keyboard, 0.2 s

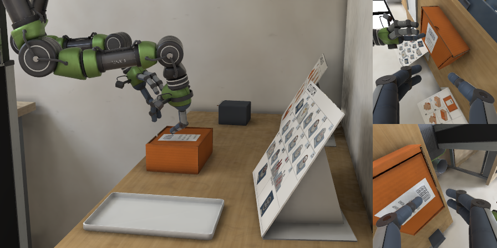R -65 360 1551, -32 79 52, -74 -55 38, 46, tips 0 -33 146, 12 30 147, -12 31 147. L -94 317 1734, 62 48 -62, -6 82 57, 51, tips 0 35 146, 12 -34 147, -12 -34 147. Base. Camera 1367, 0 23 97, 100 1 0

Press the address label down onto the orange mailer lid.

R> a10 r15 s18 z7 thumb 0 2 0
